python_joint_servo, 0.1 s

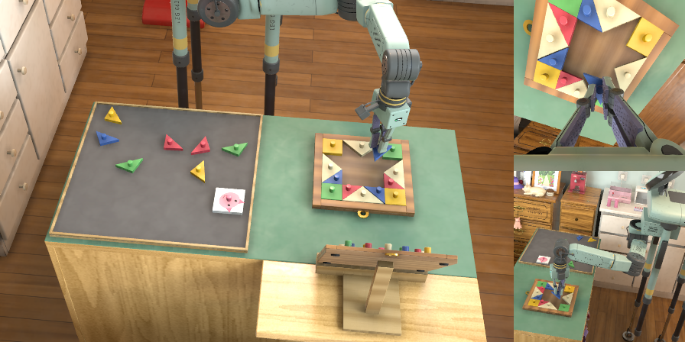R joints -91 98 80 81 83 101 72, 600 436 826, 0 -1 -100, -90 -43 1, 10. Torso joints 524. Base. Camera 1782 208 2022, -66 -4 -75, -9 100 3
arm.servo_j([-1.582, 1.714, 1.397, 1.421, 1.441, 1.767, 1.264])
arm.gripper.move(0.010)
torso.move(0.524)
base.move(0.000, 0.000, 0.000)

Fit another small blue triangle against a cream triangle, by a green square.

arm.servo_j([-1.574, 1.704, 1.410, 1.358, 1.468, 1.756, 1.403])
arm.gripper.move(0.000)
